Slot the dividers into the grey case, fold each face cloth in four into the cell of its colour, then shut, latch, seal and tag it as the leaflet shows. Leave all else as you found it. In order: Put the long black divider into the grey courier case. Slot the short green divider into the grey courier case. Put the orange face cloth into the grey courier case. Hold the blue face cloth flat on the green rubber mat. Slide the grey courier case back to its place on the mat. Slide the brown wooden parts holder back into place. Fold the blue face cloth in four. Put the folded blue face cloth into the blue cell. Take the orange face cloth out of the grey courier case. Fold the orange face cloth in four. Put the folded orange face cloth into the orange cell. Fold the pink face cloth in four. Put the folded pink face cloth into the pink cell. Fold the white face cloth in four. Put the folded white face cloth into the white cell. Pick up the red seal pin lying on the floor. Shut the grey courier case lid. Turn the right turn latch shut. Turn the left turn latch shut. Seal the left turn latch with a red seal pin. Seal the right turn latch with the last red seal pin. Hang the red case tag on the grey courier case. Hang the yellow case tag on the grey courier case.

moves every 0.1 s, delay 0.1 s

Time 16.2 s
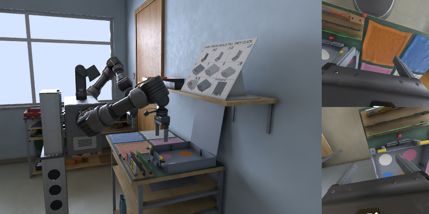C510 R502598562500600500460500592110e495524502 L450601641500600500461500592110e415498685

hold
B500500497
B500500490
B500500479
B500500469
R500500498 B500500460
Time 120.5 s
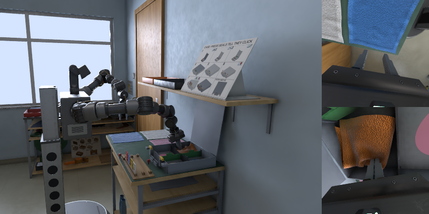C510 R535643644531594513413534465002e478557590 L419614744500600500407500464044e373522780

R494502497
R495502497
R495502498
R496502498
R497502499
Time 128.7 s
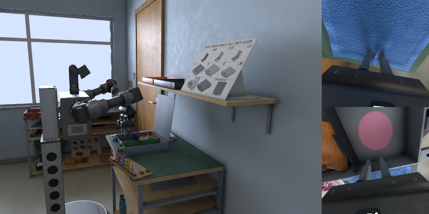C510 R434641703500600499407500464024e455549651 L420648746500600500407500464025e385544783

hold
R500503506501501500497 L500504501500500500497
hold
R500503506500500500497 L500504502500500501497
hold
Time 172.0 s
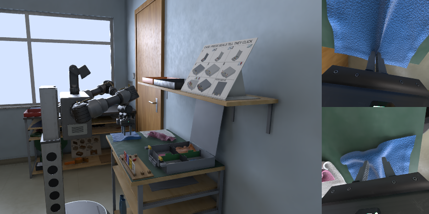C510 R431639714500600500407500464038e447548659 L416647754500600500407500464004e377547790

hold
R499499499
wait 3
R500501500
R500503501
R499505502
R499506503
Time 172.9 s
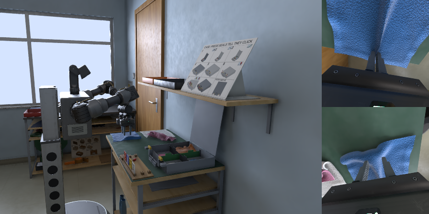C510 R431640714500600500407500464038e447548659 L416647754500600500407500464004e377547790

R499508504
R499510504
R498510504e497503503
R499508503
R500505502
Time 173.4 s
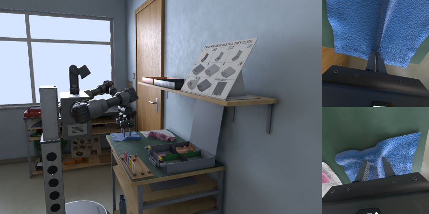C510 R430644716500600500407500464038e445551661 L416647754500600500407500464004e376547790

R500503501
R500502501
hold
hold
hold
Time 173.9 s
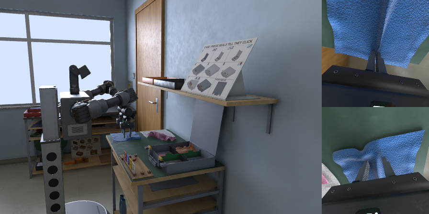C510 R430646717500600500407500464038e444552662 L416647754500600500407500464004e376547790

hold
R500501499
R500502499
R500503500
R500503500
hold
R500502500
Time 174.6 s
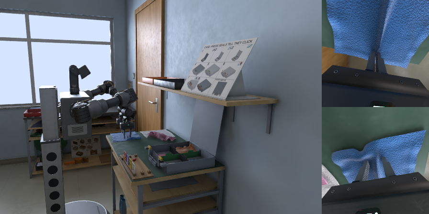C510 R430647717500600500407500464038e444552662 L416647754500600500407500464004e376547790

R500503500
R499503500
R500503500
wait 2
R500503500500500500497
hold
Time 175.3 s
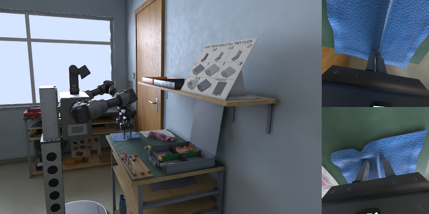C510 R430648717500600500407500464038e444553662 L416647754500600500407500464004e376547790

R500502500
hold
R500502500500500500497
hold
R499503500500500501497
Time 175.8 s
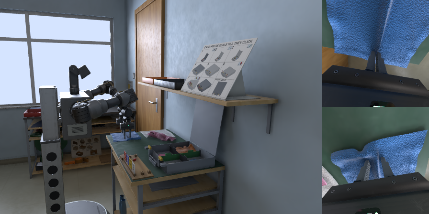C510 R431648717500600500407500464033e444553662 L416647754500600500407500464004e376547790

hold
R500502500500500500497
hold
R500502500500500500497
hold
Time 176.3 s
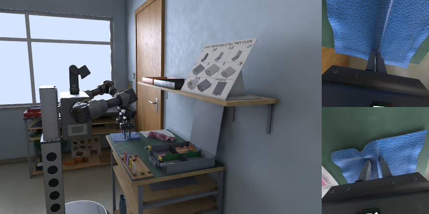C510 R430648717500600500407500464028e444553662 L416647754500600500407500464004e376547790

R500503500500500500497
hold
R499502499500500500497
hold
R500503500500500501497
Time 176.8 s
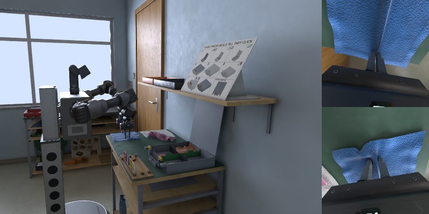C510 R430648717500600500407500464020e445553662 L416647754500600500407500464004e376547790

hold
R500502500500500500497
hold
R500503500500500500497
hold
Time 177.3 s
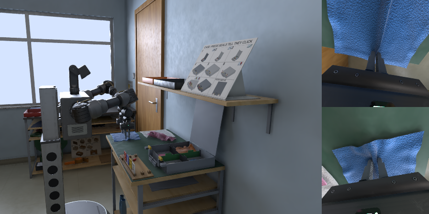C510 R430648717500600500407500464015e445553662 L416647754500600500407500464004e376547790

hold
hold
R500502499
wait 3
R500503500500500500497
R500503500500500500496
R499502499499500500508
R500503499499500500497
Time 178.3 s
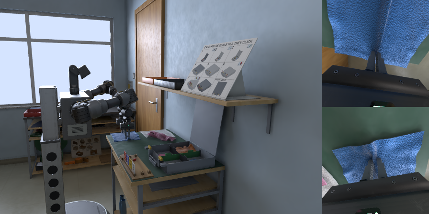C510 R430648717500600500407500464011e445553662 L416647754500600500407500464004e376547790

R500503500
hold
hold
hold
hold
R500500499 L500498500
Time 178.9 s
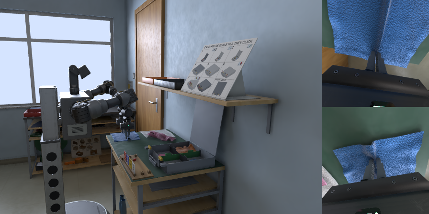C510 R430648717500600500407500464009e444553662 L416647754500600500407500464004e376547790

R500497499 L501495500
R501491499 L501490499
R502485499 L502486499
R503480498501499500500 L503482498501501500500
R504478497 L504479497501501499500
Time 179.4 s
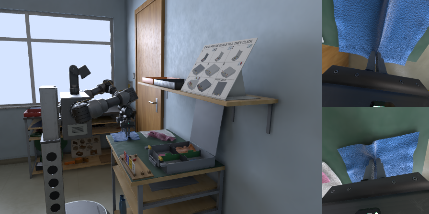C510 R431643716500600500407500464009e445551661 L417642754500600500407500464004e376545789

R506479496501500498500 L506479496501500498500
R508480495501500497500 L508481495501500497500
R510481494502500496500 L510482494502500496500
R513481493502500495500 L512482493503500495500
R514483491502500494500 L514484491503500494500e505485491
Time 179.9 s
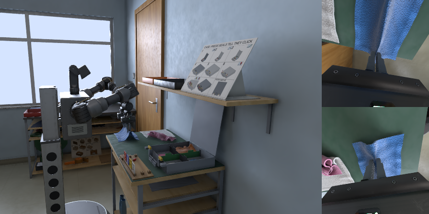C510 R435633714505600503407505464009e447543657 L421632752505600502407506464004e376538787

R515484491503500493500 L515484490503500493500
R516485490503500492500 L516484490503500492500
R517485490503500492500 L517484490503500492500
R517484490503500492500e503483486 L517485490503500492500
R517484490503500493500e502482486 L517485490503500492500
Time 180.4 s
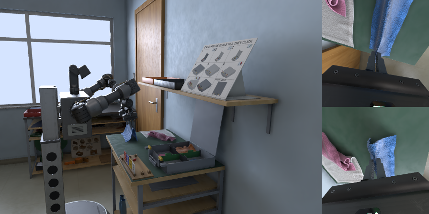C510 R443625709518598508409519464009e449535651 L429624747518598508408519465004e378532782

R517486490503500493500 L517485489503500493500
R517487490503500493500 L517486489503500494500
R518489489502501494500 L518490489503500494500
R518492488502501496500 L518492489502500495500
R519494488501500497500 L518494489501500497500
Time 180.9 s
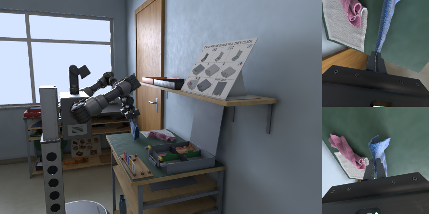C510 R452618704529595512411531466009e451528644 L438617741529595513411532466004e383527776

R519496488 L519496489501500498500
R520498488500500499500 L520499488
R520500488 L520500488500500499500
R518501489 L518500489
R515501491 L515500491
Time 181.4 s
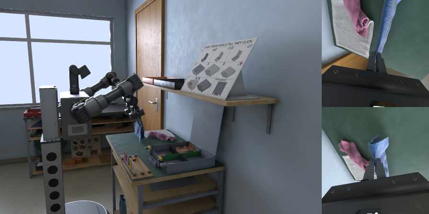C510 R463617698531594513412534466009e456527636 L448616735531594514412534467004e390527769

R510500494 L510500493
R506500496 L506500496
R503500498 L503500498
hold
hold
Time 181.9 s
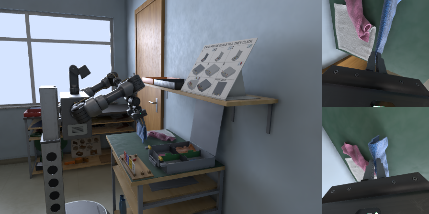C510 R467617696531594513412534466009e459528632 L452616733531594514412534467004e394527766

hold
hold
hold
hold
hold
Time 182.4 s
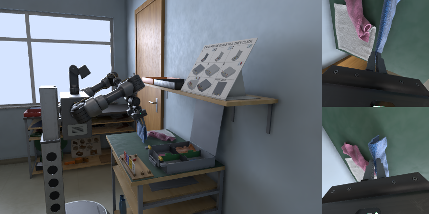C510 R467617696531594513412534466009e459528632 L452616733531594514412534467004e394527766

hold
hold
hold
hold
hold
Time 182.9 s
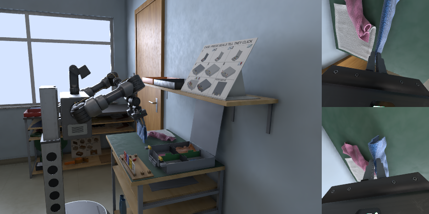C510 R467617696531594513412534466009e459528632 L452616733531594514412534467004e394527766

hold
hold
hold
hold
hold
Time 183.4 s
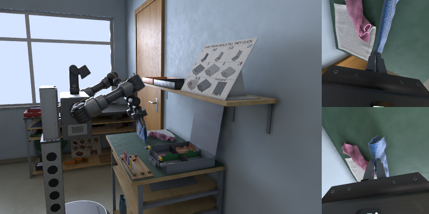C510 R467617696531594513412534466009e459528632 L452616733531594514412534467004e394527766

hold
hold
hold
hold
hold
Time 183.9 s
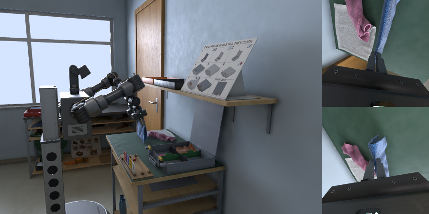C510 R467617696531594513412534466009e459528632 L452616733531594514412534467004e394527766

hold
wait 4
R498501499 L498501499
R496503498 L496503499
R493505497 L493506498
R490507496 L490508496e500500500
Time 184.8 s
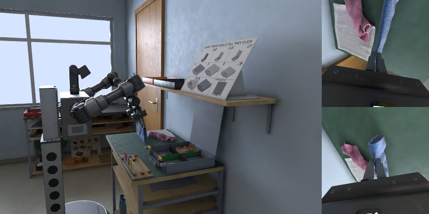C510 R466617695531594513412534466009e459528632 L451617732531594514412534467004e394528766

R487510495 L487511495
R485512493501500499500 L486513494
R485513493e500503504 L485514494
R486514494500500500500e499503505 L486514494
R486515495 L486515494
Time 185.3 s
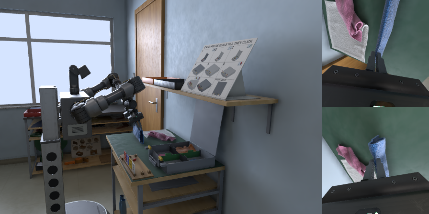C510 R460623692532594514412535467009e459530633 L445623730531594514412534467004e395529766

R486515495 L486516494
R486515494 L486515494
R486514494 L486514494
R486515494 L486514494
R486515494 L486514494
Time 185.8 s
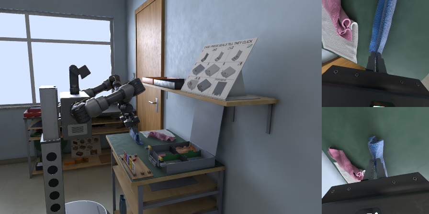C510 R452631689532594514412534466009e459535637 L437631726531594514412534467004e399534765

R486515494 L486515494
R486514494 L486515494
R486515494 L486515495
R485515494 L486515494
R485513494 L485514494e509507491
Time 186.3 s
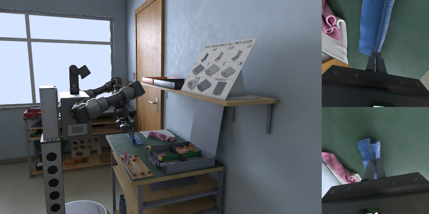C510 R445638686532594514412534466009e458539641 L431638724531594514412534467004e402539764

R485511493 L485512494
R486509494 L485509494
R487507494 L487506494
R490505496 L490504496
R494503497 L494503497
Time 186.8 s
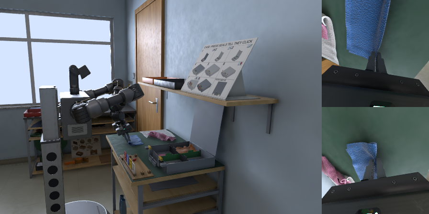C510 R437644683532594514412534466009e456544647 L423644720532594514412534467004e407542759

R497501499 L497501499
hold
hold
hold
R500500500500500500521 L500500500500500500525
hold
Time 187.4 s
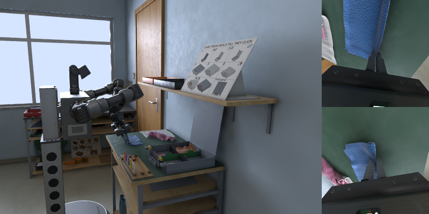C510 R436645683532594514412534466009e456544648 L422645720531594514412534467004e407542758

hold
hold
hold
hold
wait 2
R500497500 L500497500
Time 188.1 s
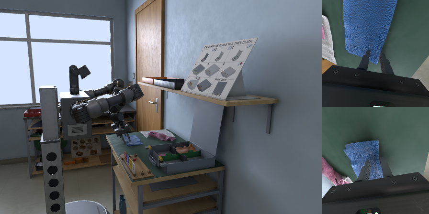C510 R436645683532594514412534466030e456544648 L422645720531594514412534467029e407543758

R500494500 L500494500
R501489500e498487497 L501489500
R501484500e497482495 L501484500
R501479500e494475494 L501480500
R501477500e491469493 L501477500
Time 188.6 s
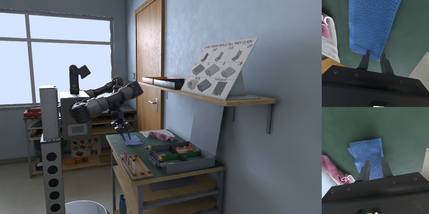C510 R437639683531594514412534466030e455539646 L422639720531594514412534467029e406538758

R502478501e492472492 L501478501
R502481501 L501481501
R501487500 L502487500
R501493500 L502492500
R501497500
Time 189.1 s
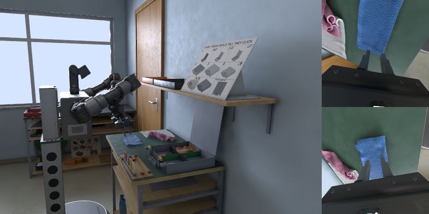C510 R437630683532594514412534466030e452528643 L423630720531594514412534467029e400529759

R500498500 L500499500
hold
hold
hold
R502500498500498500504 L500500500499498500514
R504499495499496501500 L501500501498496500500
